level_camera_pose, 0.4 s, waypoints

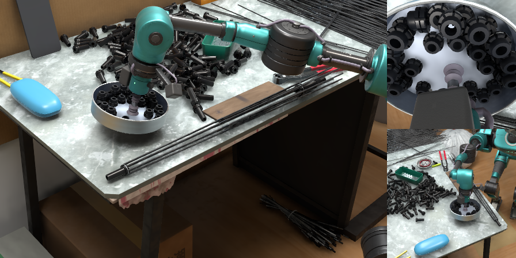R -122 614 1025, -28 96 -2, 53 17 83, 0. Camera 1344, 0 54 84, 100 -1 0
R470654506472596498553517583000

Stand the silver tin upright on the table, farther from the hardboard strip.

R468659503469595498552519583000
